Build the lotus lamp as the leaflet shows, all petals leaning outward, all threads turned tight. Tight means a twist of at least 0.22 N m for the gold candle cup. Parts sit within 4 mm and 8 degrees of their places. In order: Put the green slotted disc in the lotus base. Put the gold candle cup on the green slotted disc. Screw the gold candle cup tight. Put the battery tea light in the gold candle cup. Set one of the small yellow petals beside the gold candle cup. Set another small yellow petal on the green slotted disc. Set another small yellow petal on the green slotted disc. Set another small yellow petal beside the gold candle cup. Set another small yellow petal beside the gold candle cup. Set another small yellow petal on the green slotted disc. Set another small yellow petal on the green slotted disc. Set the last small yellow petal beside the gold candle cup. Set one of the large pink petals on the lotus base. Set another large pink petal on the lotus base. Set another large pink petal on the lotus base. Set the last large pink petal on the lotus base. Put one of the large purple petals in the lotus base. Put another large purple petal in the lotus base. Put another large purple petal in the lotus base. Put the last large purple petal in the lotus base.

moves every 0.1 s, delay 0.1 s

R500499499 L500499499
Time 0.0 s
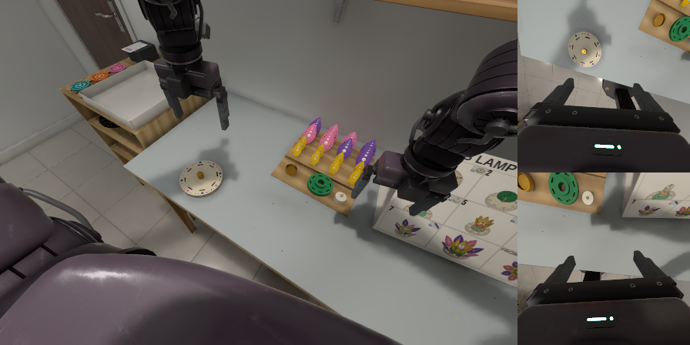C553 R569598303500600500593500465110e615515246 L468574345500600500594500465110e411496295 E520554

B501501503
B503504512
L499500499 B507509524
B510513536
B512517546
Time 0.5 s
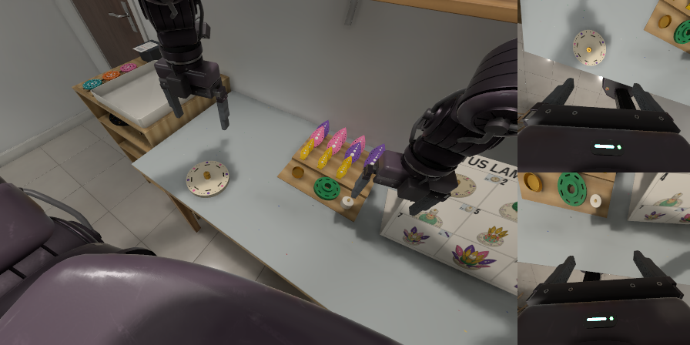C553 R569598304500600500593500464110e614515245 L468574345500600500594500465110e412496296 E520554

B515521555
B517524562
B518526568
B518527573
B519528575
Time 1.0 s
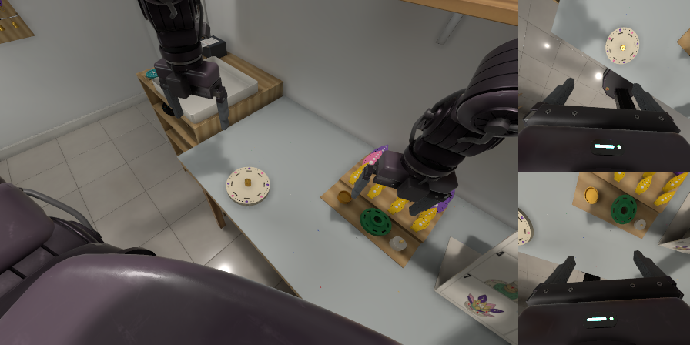C553 R569598303500600500593500465110e616515241 L468574345500600500594500465110e414496295 E520554

B519529575
B519528573
B518526570
B517524565
B515522558
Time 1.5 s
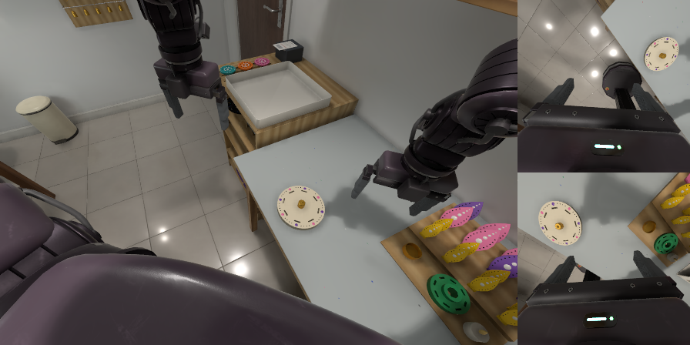C553 R569598303500600499593500465110e616515241 L468575344500600500594500465110e414496295 E520554

B513518549
B510514539
B508510528
R502500497 B505506516
hold
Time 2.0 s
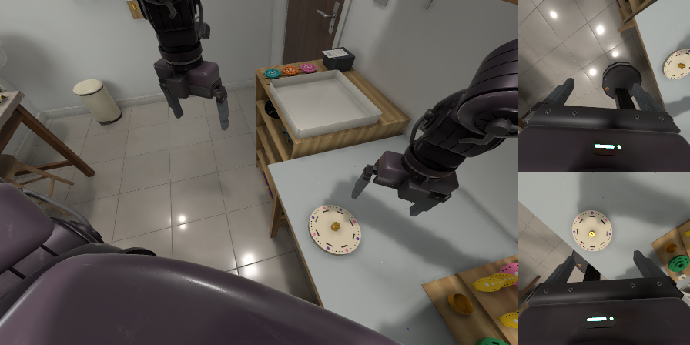C553 R569598303500600500593500464110e616515245 L468574344500600500594500465110e413496294 E520554

hold
hold
hold
hold
hold
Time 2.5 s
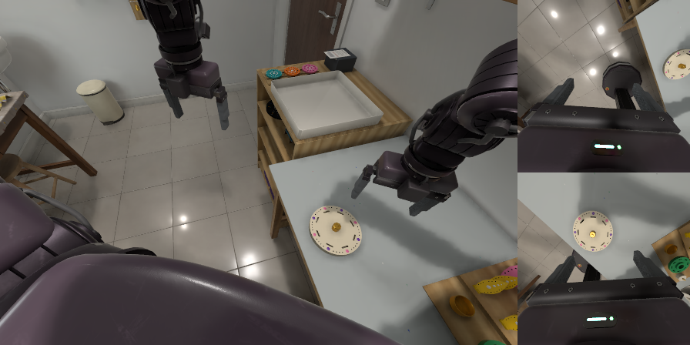C553 R569598303500600500593500465110e614515247 L468574345500600500594500465110e411496295 E520554

R500497499 L500497499
R500490498e499491501 L500490498e502491502
R500482498e499483502 L500482498e502482502
R500477498e499479502 L500476498e503477501
R500475499e499479501 L500474498e504477500
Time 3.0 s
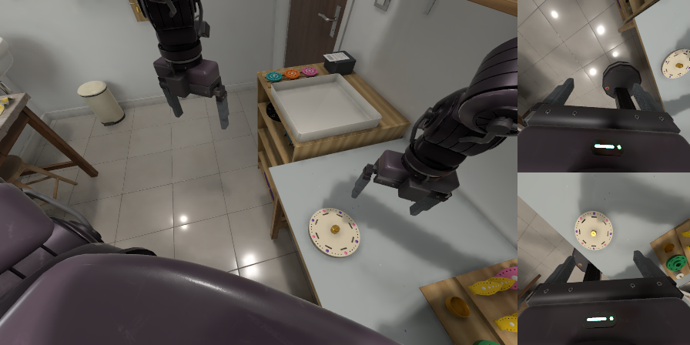C553 R569597303500600500593500465110e614516246 L468574345500600500594500465110e411497294 E520554

R500477499e499480501 L500477499e503479501
R500479499e499480502 L500479499e502480502
R500480499e499480502 L500480499e502480502
R500480499e499480502 L500480499e502480502
R500481498e500481502 L500480498e502480502
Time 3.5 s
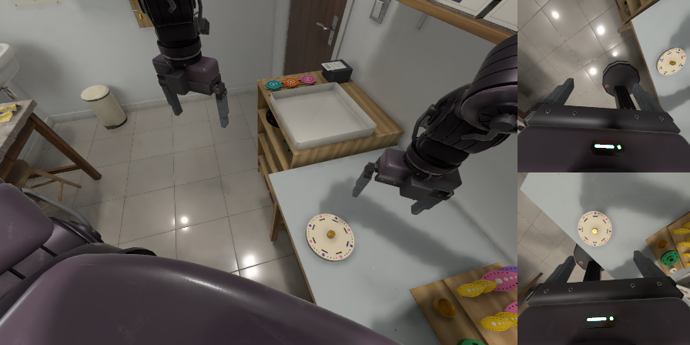C553 R569596303500600500593500464110e614515246 L468573345500600500594500465110e412496294 E520554

R500482498e500481502 L500482498e502481503
R500487499e500484503 L500488498e501484504
L500495499
hold
hold
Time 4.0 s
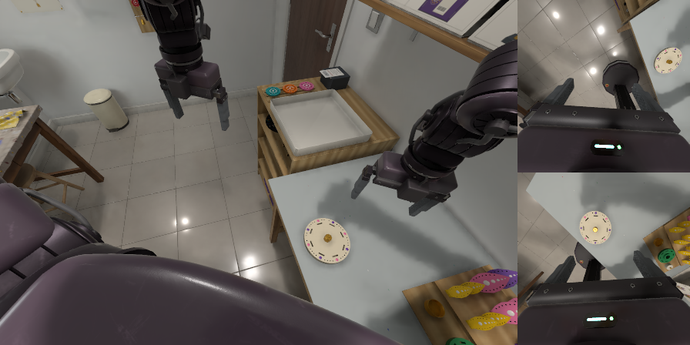C553 R569598303500600500593500465110e615515247 L468575345500600500594500465110e411496295 E520553

hold
hold
hold
R501500498
R503502499501498501500
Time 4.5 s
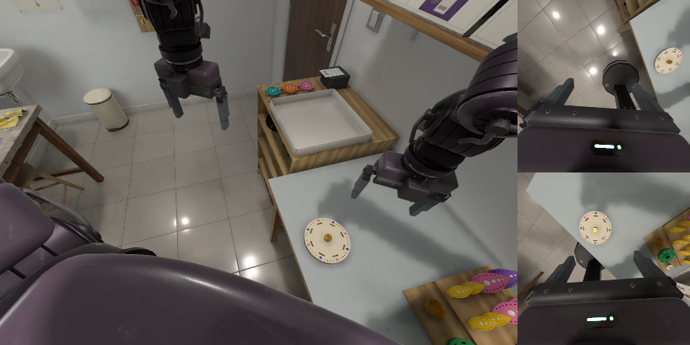C553 R569598303500600500593500465110e615515246 L468574345500600500594500465110e411496295 E520554

R507504500501496503500
R511506499501494504500e510513492
R515509499502492504500e514518489
R519513498503491505500e515520484
R523516497504490505500e516522479 L500499498
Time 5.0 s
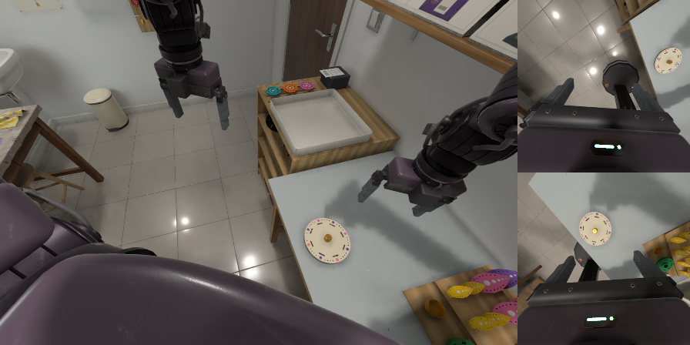C553 R575602303494600502597507475110e619520242 L468574345500600500594500465110e411496295 E520554

R526518494505490505500e516525475
R529521491505489504500e515527472
R533524487506488503500e513527466
R537527482506488502500e510527462
R539529476505488500500e507525460
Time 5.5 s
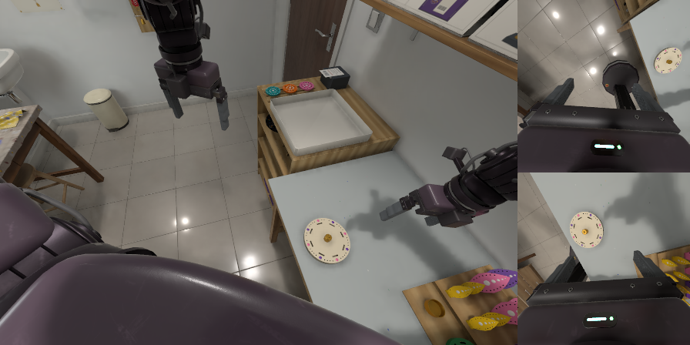C553 R591614299484598509599516497110e627534226 L468574345500600500594500465110e411496295 E520554

R540531469505488498500e503526457
R541532463504489497500
R540532457503489496500
R537531453502489495500
R534529448500490494500
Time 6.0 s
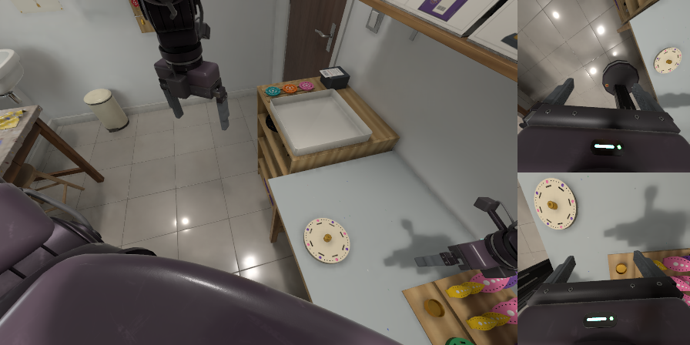C553 R614632279485598513597512520110e627547201 L468574345500600500594500465110e411496295 E520554

R532526445499490493500
R528523444497490494500
R523519445496491494500
R519515447496492494500
R515511452496493495500
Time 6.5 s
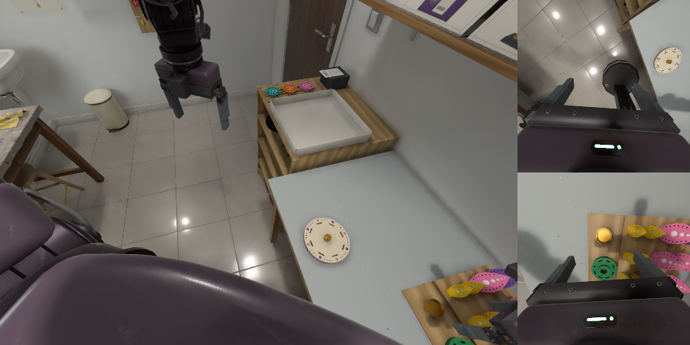C553 R630646249494600507593502538110e618552178 L468574345500600500594500465110e411496295 E520554

R511508459496494496500
R507505467496496497500
R505503476497497498500
R503501485498498499500
R500500493
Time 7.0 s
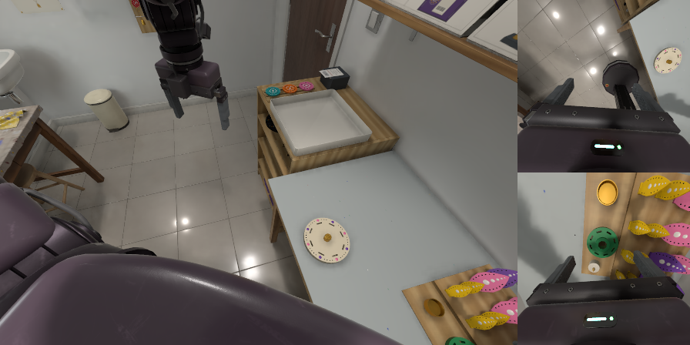C553 R635650230500600501589500546110e611550168 L468574345500600500594500465110e411496296 E520554

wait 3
R499499500
hold
R498498499
hold
hold
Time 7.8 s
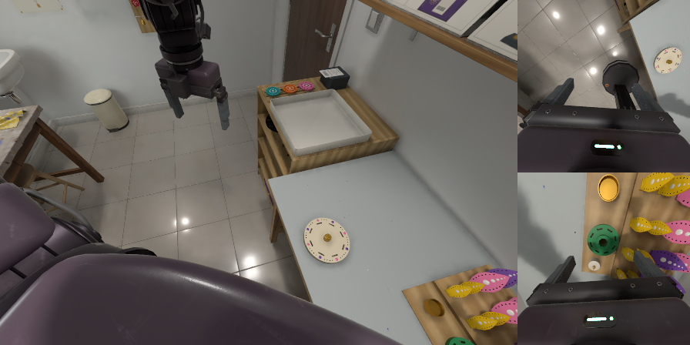C553 R635650229500600500589500546110e610550167 L468574345500600500594500465110e411496295 E520554

hold
E488500
E464500
E431500
E399500
E375500
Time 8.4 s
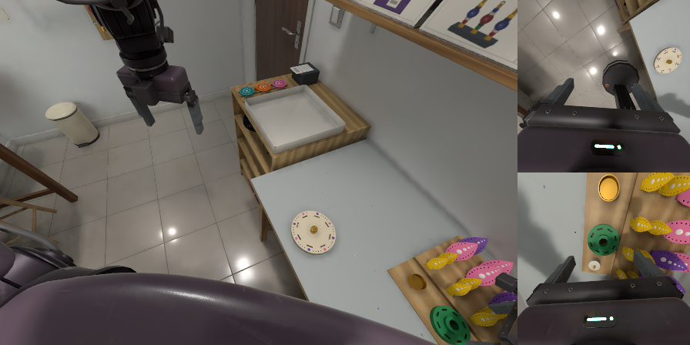C553 R633650254500600500579500562110e620550188 L448574337500600500598500483110e401496278 E510554

E361500
E358500
E368500
E389500
E421500
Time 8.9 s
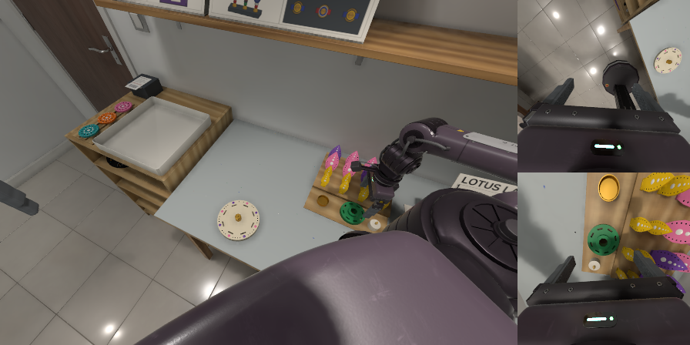C553 R584650338500600500517500599110e619550281 L391574275500600500585500553110e397496200 E467554

E455500
hold
hold
hold
hold
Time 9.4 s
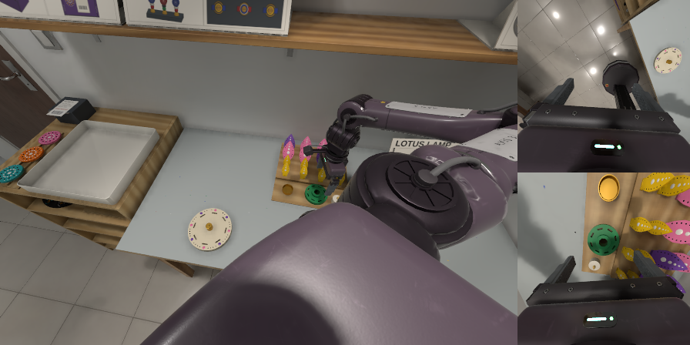C553 R560650354500600500495500600110e606550305 L385574251500600500571500570110e406496178 E455554

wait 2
R499498498500499500500
R498498498500496500460
R498500498501487500460
R499502499501477500460
R500503499500468500500
R500503499500461500500e499497505
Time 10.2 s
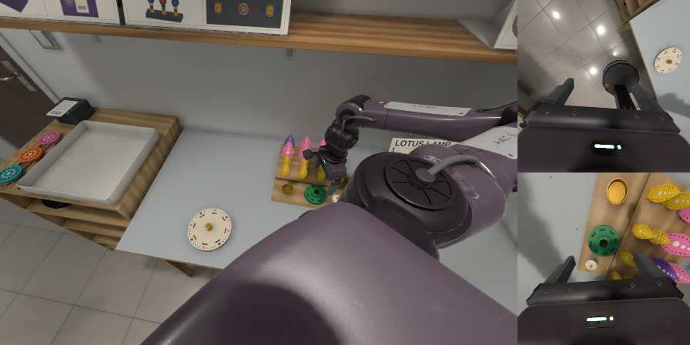C553 R559650354500600500475500597110e606549306 L385574251500600500571500570110e406496178 E455554

R500504499501457500460
R499504498501455500473e498497505
R499503498500457499500e498499505
R499503499500462500500
R500503499500469500500
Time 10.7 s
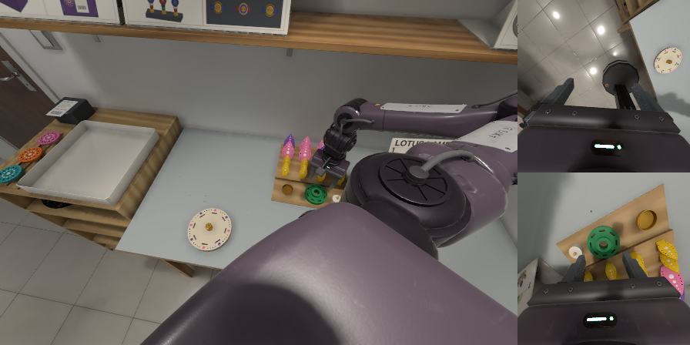C553 R559652354500600500413500549063e605547308 L385574251500600500571500570110e406496178 E455554

R500503498500475500500
R500505499501483500500
R501507498501491500500
R500504498
hold
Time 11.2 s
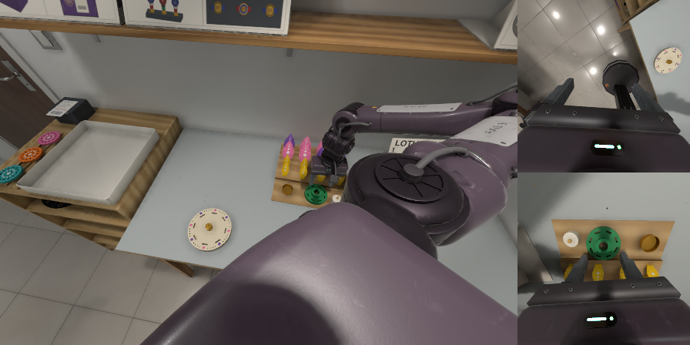C553 R559656354500600501400500509060e604546310 L385574251500600500571500570110e406496178 E455554

R500499499500500500500
hold
R500501499
R501513499
R501526499
R501531499e491506517
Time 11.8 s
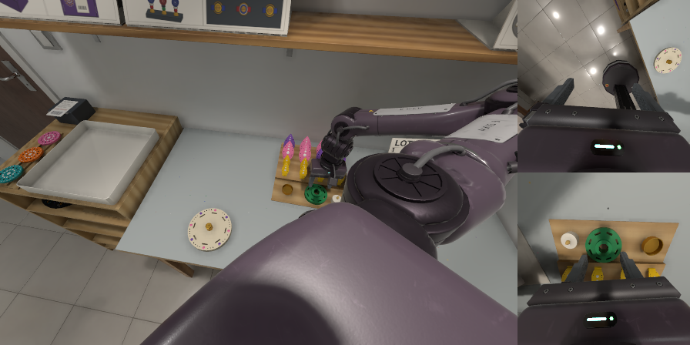C553 R559660354500600500400500509060e603546312 L385574251500600500571500570110e406496179 E455554

R500529500e489506517
R500520499e492504513
R500510498500500500500
hold
hold
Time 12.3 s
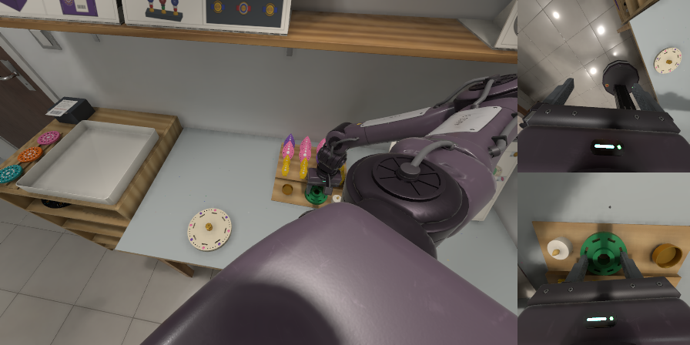C553 R559672354500600500400500509060e598548319 L385574250500600500571500570110e407496178 E455554

R501499499500500500460
R500499499500500500460
R500499499500500500460
hold
R500499499500500500460
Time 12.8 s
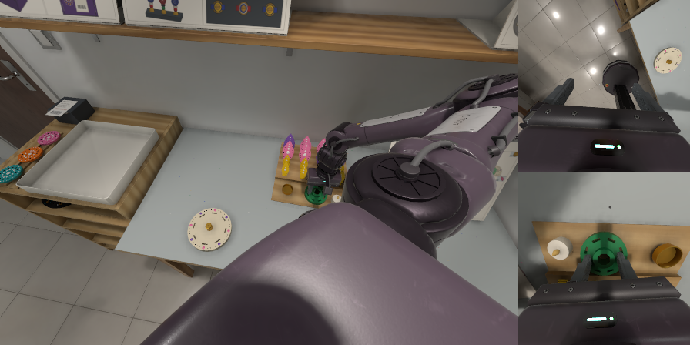C553 R559672354500600500400500509040e598548319 L385574251500600500571500570110e407496178 E455554

R500499498500500500490
R500499498500500500490
R500499499501500500490
hold
R500499499500500500500
hold
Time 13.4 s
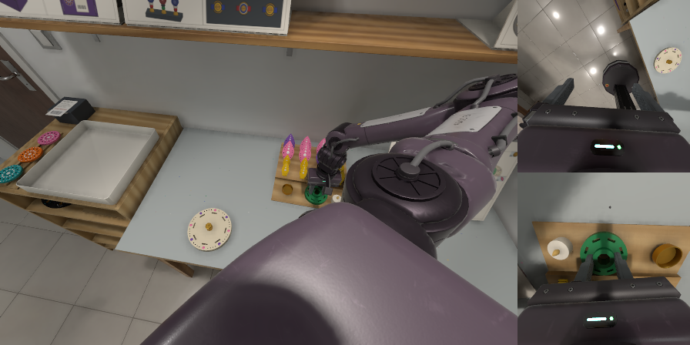C553 R559672354500600500400500509038e598548319 L385574251500600500571500570110e406496178 E455554

hold
hold
R500495499
R499490498
R492484496
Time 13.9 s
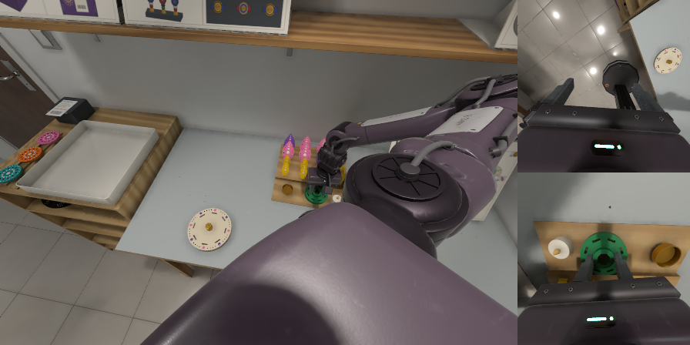C553 R559670354500600500400500509038e598548319 L385574251500600500571500570110e407496178 E455554

R482480492500499500500
R467482487500493500500
R454486483500485500500
R446489480500470500500
R443492479500457500500
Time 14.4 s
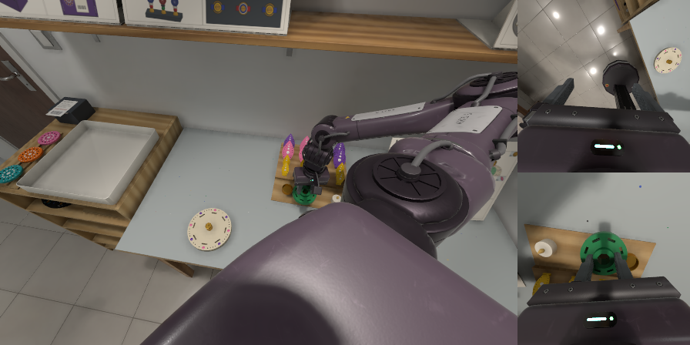C553 R542662348500600500400500491038e597548320 L385574251500600500571500570110e406496178 E455554

R442495478500450500500
R442495478500448500500
R443495478500448500500e451507536
R444495478500449500500e444504533
R443494480500449500500e440502529
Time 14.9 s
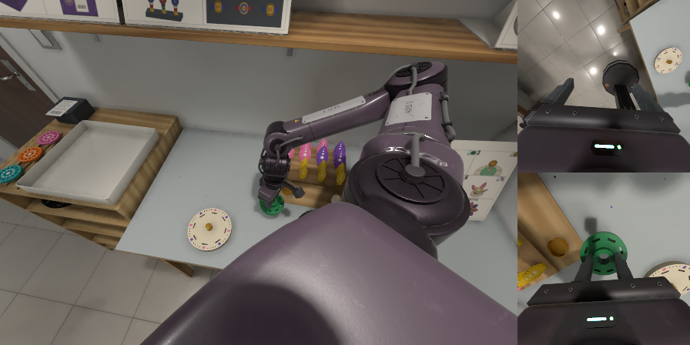C553 R510659337500600500452500412038e577553339 L385574250500600500571500570110e407496178 E455554

R443495478500448500500
R443495479500448500500
R444496479500450500500
R446496479500458501500
R450497480500469501500
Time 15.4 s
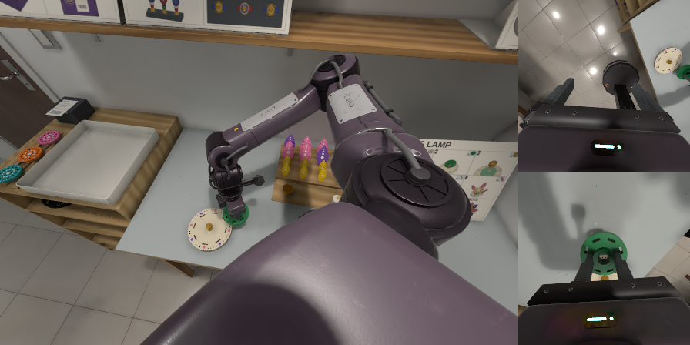C553 R478657326501600500546500411038e542555350 L385574250500600500571500570110e407496178 E455554

R457498484500482501500
R465500487500493500500
R476503491
R486505494e482502495
R494503497
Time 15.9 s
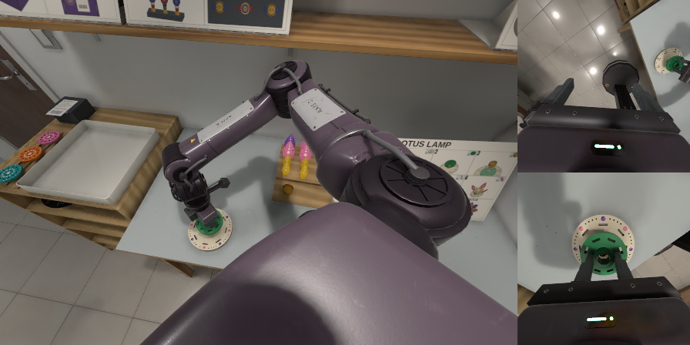C553 R459658319501600500565500424038e519556348 L385574250500600500571500570110e408496178 E455554

R499500499
hold
hold
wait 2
R502499500
R503499501
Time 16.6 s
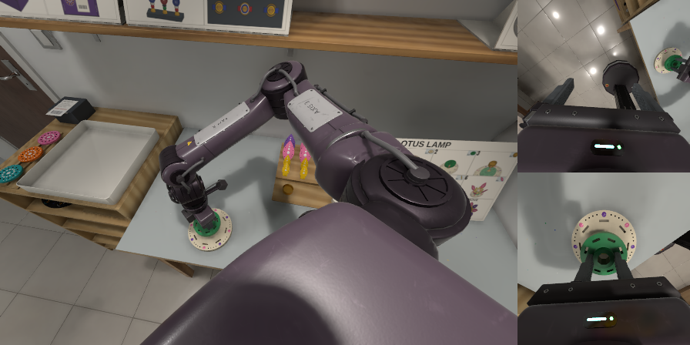C553 R457659318500600500565500424038e517557347 L385574250500600500571500570110e407496178 E455554

hold
R501500500
hold
hold
R501503499
R501507498500499500500
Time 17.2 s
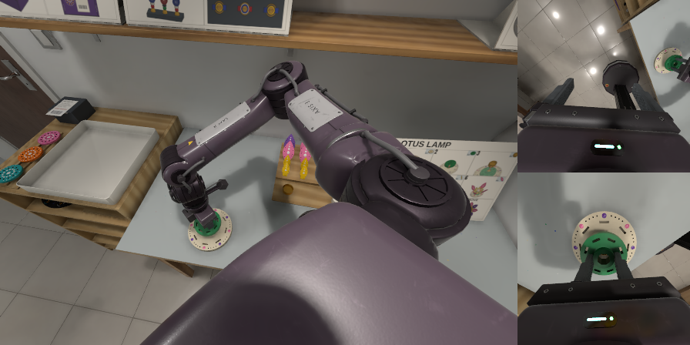C553 R458659319500600500565500424038e517557347 L385574250500600500571500570110e407496178 E455554

R501508498
R501507499
R501508500
R501508500
R501505499
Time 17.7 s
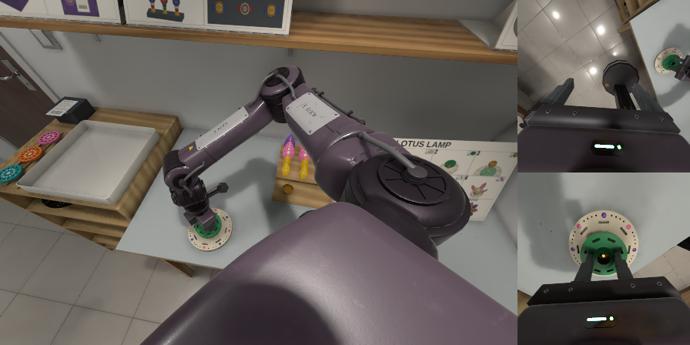C553 R458664318500600500566500425038e516559346 L385574250500600500571500570110e407496178 E455554

hold
hold
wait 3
R501498499
hold
hold
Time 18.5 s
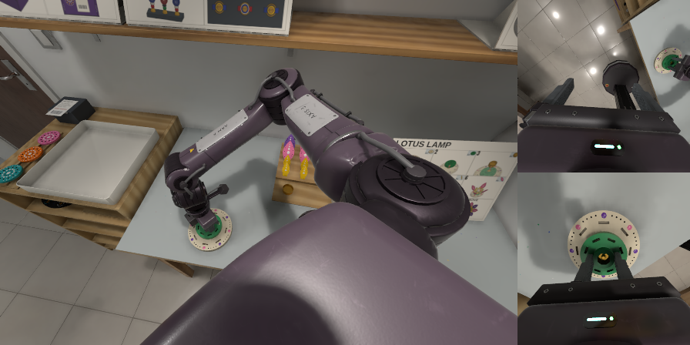C553 R458665318500600501566500425038e516560346 L385574250500600500571500570110e407496178 E455554

hold
R501504499
R501508499
R501508499
R501506499500500500522
R501503499
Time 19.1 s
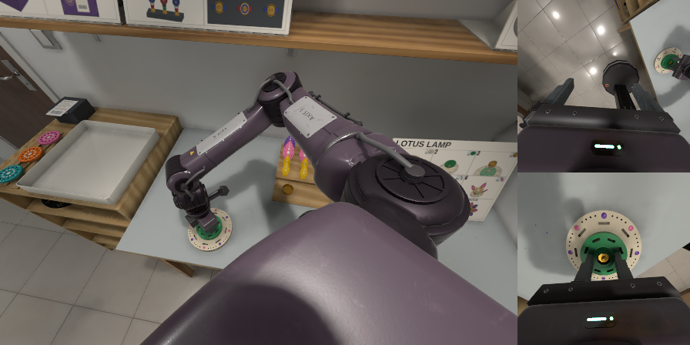C553 R458668318500600501566500425038e515561346 L385574250500600500571500570110e407496178 E455554

hold
hold
hold
hold
R501499500
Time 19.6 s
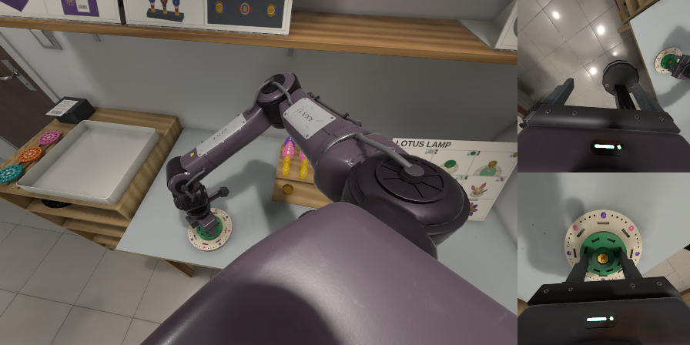C553 R458668318500600501566500425060e515562346 L385574250500600500571500570110e407496178 E455554

R501494500
R503487501
R511481505
R521478511500502500500
R535481519500508501500
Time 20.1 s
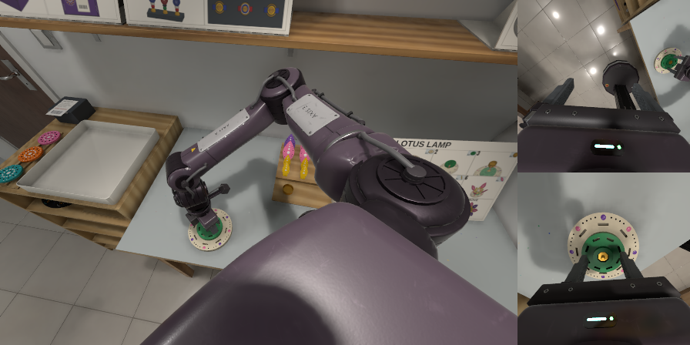C553 R460664319500600501566500425060e518559347 L385574250500600500571500570110e408496178 E455554

R548486524500515500500
R554490528499523500500
R555493529499528500500
R556495529500530500500e560491492
R556495529500530500500e560491486
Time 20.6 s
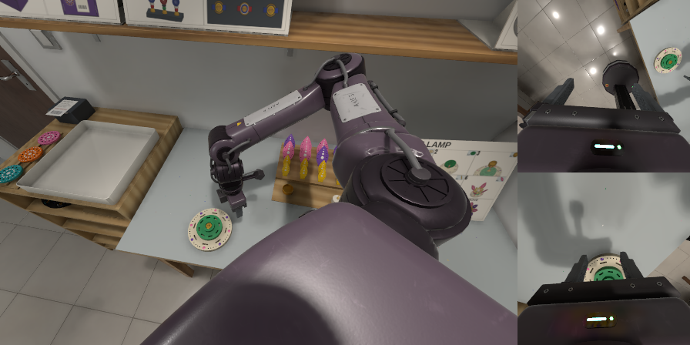C553 R484656332500600500537500407060e548554349 L385574250500600500571500570110e407496178 E455554

R555495529500528500500
R555495528500525499500
R552496527500515499500
R548498525500505500500
R541499521
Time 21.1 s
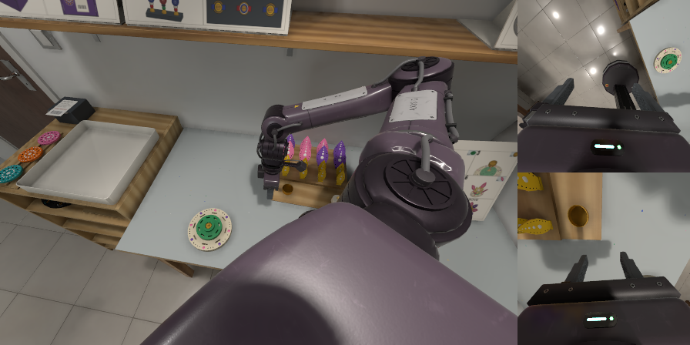C553 R514654348500600500490500400060e579551337 L385574250500600500571500570110e407496178 E455554

R532501516
R522503511
R514504507
R507503503
hold
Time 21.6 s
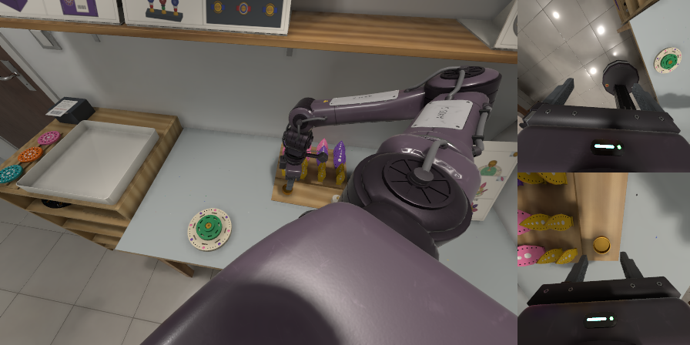C553 R530655357499600500490500401060e590550329 L385574251500600500571500570110e407496178 E455554

hold
hold
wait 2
R499499498
hold
hold
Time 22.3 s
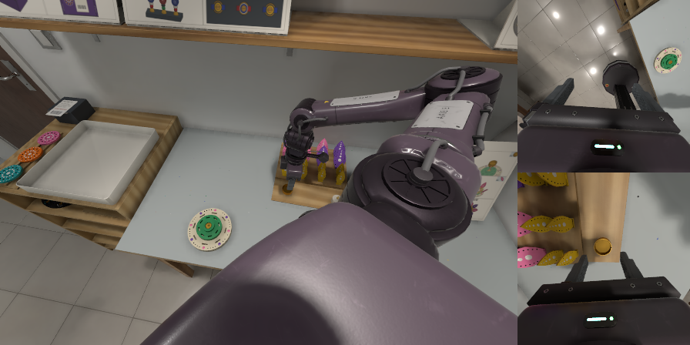C553 R531655357500600500490500401060e590550329 L385574250500600500571500570110e407496178 E455554

hold
R500503500500501500500
R499508501
R499516501
R500523500
R500529499
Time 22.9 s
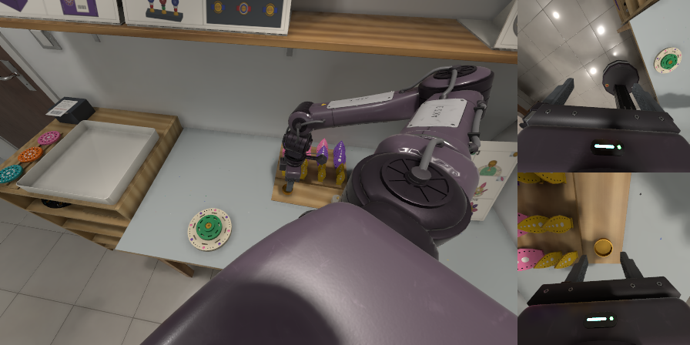C553 R530660358500600500489500401060e588551331 L385574250500600500571500570110e407496178 E455554

R500530499
R500521499
R500510499
hold
hold
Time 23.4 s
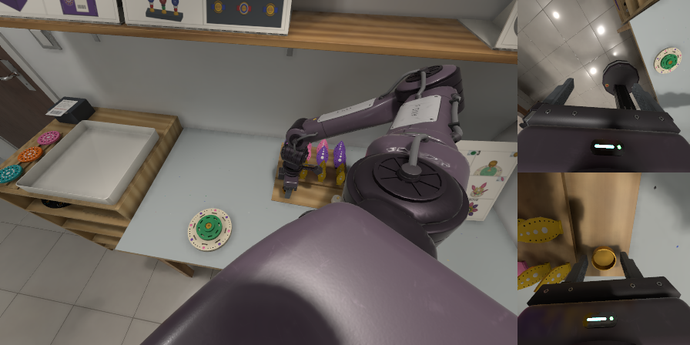C553 R531672358500600500489500401060e582553335 L385574250500600500571500570110e407496178 E455554

R501499499501500500460
R500499499500500500460
R500499499500500500460
hold
R500499499500500500460
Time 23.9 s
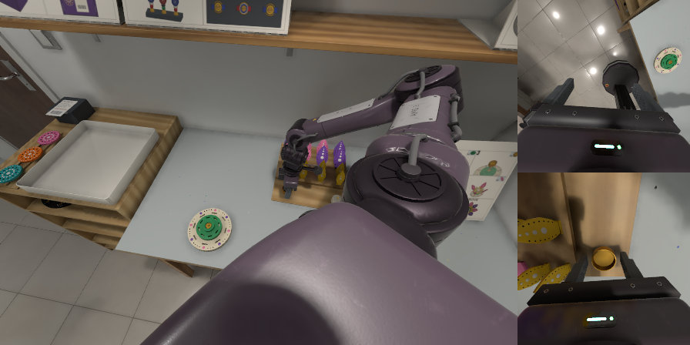C553 R530673358500600500489500401056e582553335 L385574250500600500571500570110e407496178 E455554

R501499498500500500460
R500499498500500500490
R500499499500500500490
R500499499500500500490
hold
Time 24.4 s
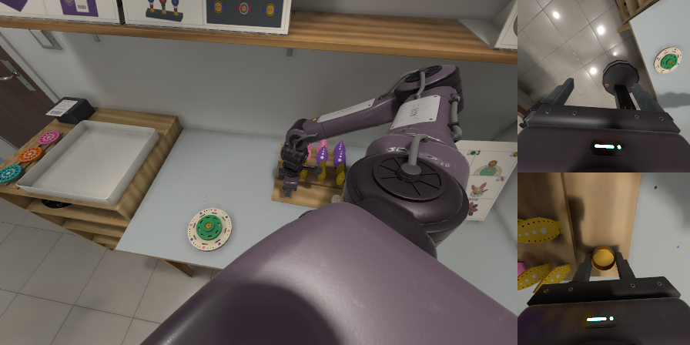C553 R531673358500600500489500401043e582553335 L385574250500600500571500570110e407496178 E455554

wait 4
R500495499
R499491498
R492489495
R483488490500499500500
R472488484500495499500
